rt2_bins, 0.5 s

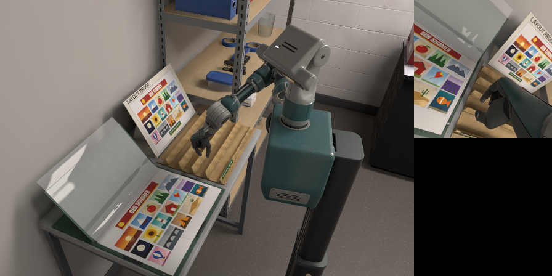R 357 -286 135, -24 4 -97, 92 -31 -24, 9, tips 15 29 124, 15 64 126, 7 43 74, -10 40 66, -21 39 59. Base. Camera 117 784 1084, 16 -77 -62, -97 -23 3

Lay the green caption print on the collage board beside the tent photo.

0 66 80 84 125 120 128 229 128 128 128 128 128 128 128 128 128 128 128 128 128 128 128 128 128 128
